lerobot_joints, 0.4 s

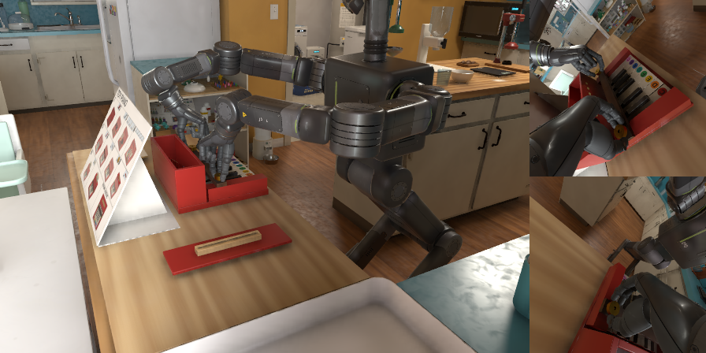R joints 105 39 -106 70 126 -106 -145, 481 -260 955, 10 13 -99, -99 10 -9, 25, tips 15 26 125, 24 66 125, 6 66 125, -10 41 66, -21 39 60. L joints 99 24 -93 92 101 -56 -27, 482 -25 954, 14 9 -99, 0 100 9, 24, tips 15 -27 125, 24 -66 126, 6 -67 126, -10 -40 66, -22 -39 59. Torso joints 263. Base. Camera 835 928 1416, -41 -81 -42, -89 45 1
{"right_j1.pos": 104.8, "right_j2.pos": 38.6, "right_j3.pos": -106.4, "right_j4.pos": 70.2, "right_j5.pos": 125.7, "right_j6.pos": -106.2, "right_j7.pos": -145.2, "right_grip.pos": 26, "right_thumb_x.pos": 15.0, "right_thumb_y.pos": 26.0, "right_thumb_z.pos": 124.6, "right_index_x.pos": 23.9, "right_index_y.pos": 65.7, "right_index_z.pos": 125.3, "right_middle_x.pos": 5.8, "right_middle_y.pos": 65.8, "right_middle_z.pos": 125.2, "right_ring_x.pos": -9.9, "right_ring_y.pos": 40.5, "right_ring_z.pos": 65.8, "right_little_x.pos": -21.5, "right_little_y.pos": 39.0, "right_little_z.pos": 59.7, "left_j1.pos": 98.5, "left_j2.pos": 23.7, "left_j3.pos": -93.3, "left_j4.pos": 92.0, "left_j5.pos": 100.7, "left_j6.pos": -56.1, "left_j7.pos": -26.9, "left_grip.pos": 25, "left_thumb_x.pos": 15.1, "left_thumb_y.pos": -27.5, "left_thumb_z.pos": 124.6, "left_index_x.pos": 23.6, "left_index_y.pos": -65.7, "left_index_z.pos": 125.6, "left_middle_x.pos": 6.2, "left_middle_y.pos": -66.6, "left_middle_z.pos": 125.7, "left_ring_x.pos": -9.7, "left_ring_y.pos": -40.1, "left_ring_z.pos": 65.7, "left_little_x.pos": -21.7, "left_little_y.pos": -38.8, "left_little_z.pos": 59.2, "t1.pos": 263.2, "forward.pos": 0.0, "left.pos": 0.0, "turn_left.pos": 0.0}

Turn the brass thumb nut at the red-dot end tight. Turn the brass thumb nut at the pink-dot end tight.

{"right_j1.pos": 105.5, "right_j2.pos": 45.2, "right_j3.pos": -106.3, "right_j4.pos": 75.1, "right_j5.pos": 131.3, "right_j6.pos": -94.4, "right_j7.pos": -122.0, "right_grip.pos": 3, "right_thumb_x.pos": 18.5, "right_thumb_y.pos": 61.0, "right_thumb_z.pos": 110.7, "right_index_x.pos": 21.9, "right_index_y.pos": 49.3, "right_index_z.pos": 119.4, "right_middle_x.pos": 5.8, "right_middle_y.pos": 50.2, "right_middle_z.pos": 118.1, "right_ring_x.pos": -9.9, "right_ring_y.pos": 40.5, "right_ring_z.pos": 62.8, "right_little_x.pos": -20.5, "right_little_y.pos": 38.9, "right_little_z.pos": 56.9, "left_j1.pos": 93.8, "left_j2.pos": 19.7, "left_j3.pos": -86.6, "left_j4.pos": 80.9, "left_j5.pos": 112.9, "left_j6.pos": -70.2, "left_j7.pos": -62.6, "left_grip.pos": 2, "left_thumb_x.pos": 19.3, "left_thumb_y.pos": -63.0, "left_thumb_z.pos": 109.5, "left_index_x.pos": 20.9, "left_index_y.pos": -47.7, "left_index_z.pos": 118.7, "left_middle_x.pos": 5.2, "left_middle_y.pos": -48.5, "left_middle_z.pos": 117.7, "left_ring_x.pos": -9.7, "left_ring_y.pos": -40.1, "left_ring_z.pos": 62.8, "left_little_x.pos": -20.7, "left_little_y.pos": -39.7, "left_little_z.pos": 56.2, "t1.pos": 262.8, "forward.pos": 0.0, "left.pos": 0.0, "turn_left.pos": 0.0}
